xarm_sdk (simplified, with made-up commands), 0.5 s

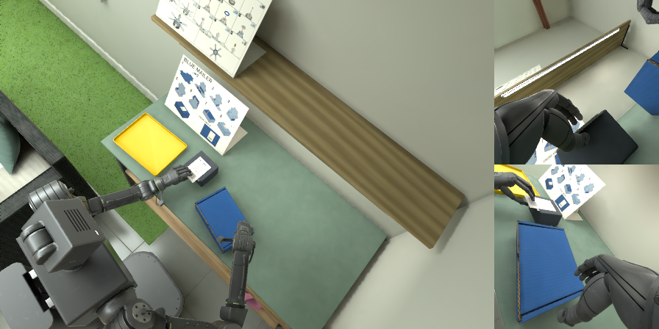R 518 -159 156, -13 -2 -99, 83 55 -12, 60, tips 13 3 105, 18 76 105, 3 76 105, -10 76 102, -23 77 91. L 528 198 79, 87 -18 -47, -46 10 -88, 21, tips 13 -21 104, 18 -55 105, 3 -55 105, -11 -55 102, -23 -59 92. Base. Camera 213 -323 1505, 36 25 -90, 76 -64 12
right.set_servo_cartesian([518.0, -159.0, 156.2, -173.3, -3.2, 123.0])
right.set_gripper_position(631)
right.move_thumb(12.8, 3.2, 104.7)
right.move_index(18.0, 75.6, 105.1)
right.move_middle(3.4, 75.8, 105.2)
right.move_ring(-10.3, 75.9, 102.4)
right.move_little(-23.0, 77.5, 90.8)
left.set_servo_cartesian([528.4, 197.7, 79.2, -117.9, 0.3, -101.9])
left.set_gripper_position(227)
left.move_thumb(12.8, -20.9, 104.3)
left.move_index(17.5, -54.7, 105.4)
left.move_middle(3.4, -55.3, 105.1)
left.move_ring(-10.5, -55.1, 102.0)
left.move_little(-22.6, -59.2, 91.8)
base.move(0.0, 0.0, 0.0)

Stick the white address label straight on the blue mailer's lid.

right.set_servo_cartesian([517.9, -158.3, 156.6, -173.3, -3.2, 123.0])
right.set_gripper_position(628)
right.move_thumb(12.8, 2.8, 104.7)
right.move_index(18.0, 75.7, 105.1)
right.move_middle(3.9, 75.3, 105.3)
right.move_ring(-10.3, 76.0, 102.4)
right.move_little(-22.8, 77.9, 90.5)
left.set_servo_cartesian([531.2, 196.8, 78.7, -118.1, 0.4, -101.9])
left.set_gripper_position(56)
left.move_thumb(12.8, -28.2, 104.4)
left.move_index(17.5, -44.2, 105.5)
left.move_middle(3.4, -45.7, 105.2)
left.move_ring(-10.5, -45.5, 102.1)
left.move_little(-22.6, -49.5, 91.9)
